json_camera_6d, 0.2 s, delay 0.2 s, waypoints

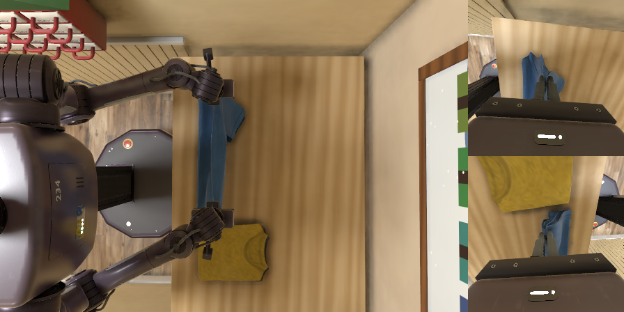R -50 170 1158, 7 3 100, -100 0 7, 4. L -48 -194 1168, 8 -11 99, 100 1 -8, 5. Base. Camera 2092, -2 -3 -100
{"right": {"position": [-0.050, 0.170, 1.158], "rotation": [-0.003, 1.000, -0.029, -0.997, -0.001, 0.073], "gripper": 0.004}, "left": {"position": [-0.048, -0.194, 1.168], "rotation": [0.001, -0.994, -0.112, 0.997, 0.010, -0.079], "gripper": 0.005}, "base": [0.000, 0.000, 0.000]}

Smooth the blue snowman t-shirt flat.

{"right": {"position": [-0.080, 0.169, 1.139], "rotation": [-0.004, 1.000, -0.030, -0.998, -0.002, 0.063], "gripper": 0.006}, "left": {"position": [-0.078, -0.194, 1.144], "rotation": [-0.003, -0.998, -0.069, 0.999, 0.001, -0.052], "gripper": 0.006}, "base": [0.000, 0.000, 0.000]}
